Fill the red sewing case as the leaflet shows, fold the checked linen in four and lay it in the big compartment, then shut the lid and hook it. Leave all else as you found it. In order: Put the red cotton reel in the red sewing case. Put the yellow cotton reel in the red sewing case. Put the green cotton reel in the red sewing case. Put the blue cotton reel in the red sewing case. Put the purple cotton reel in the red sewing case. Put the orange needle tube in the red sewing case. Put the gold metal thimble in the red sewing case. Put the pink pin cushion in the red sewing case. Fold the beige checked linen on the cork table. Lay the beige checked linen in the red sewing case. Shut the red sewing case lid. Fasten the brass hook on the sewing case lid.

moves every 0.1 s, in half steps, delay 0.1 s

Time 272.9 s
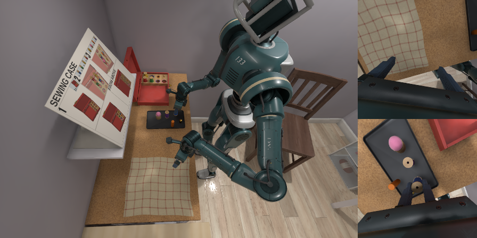C555 R511718422483599503521500598026e573689467 L517703334485598508545500589110e579629280

R470450564
R456476588
R452494595
R450502599e484490562
R452502598e484488562
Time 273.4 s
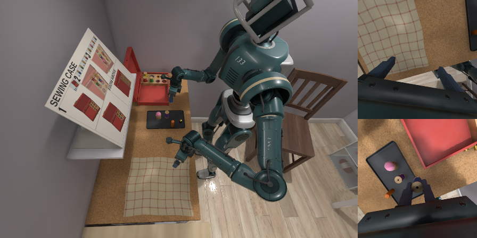C555 R501708441484599503521500598026e567688475 L517703334485598508545500589110e579629280

R452500598501502501500
R452502598
R452502598
R452502598
R450500599
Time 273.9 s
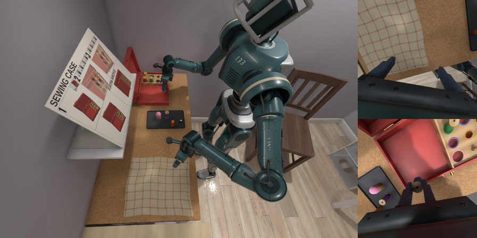C555 R487708468483599504522500598026e562684489 L517703334485598508545500589110e579629280

R450500599
R452500598
R452502598
R452502598500502500500
R452500598
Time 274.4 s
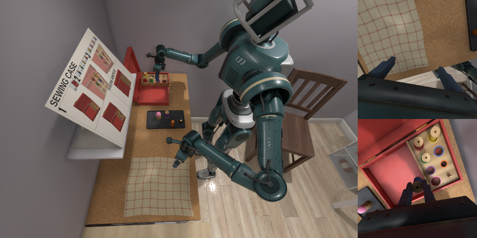C555 R474709495483599504522500597026e555677500 L517703334484598508545500589110e579629280

R453500596
R453504593
R464524570
R477544543
R491550520
